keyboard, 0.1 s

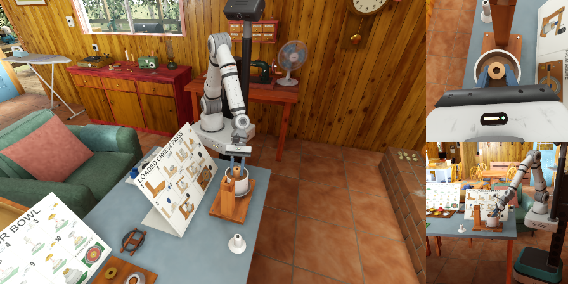R 79 667 704, -11 79 -60, -98 0 17, 31. Base. Camera 789, -2 58 82, 100 4 0

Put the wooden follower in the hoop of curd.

> x31
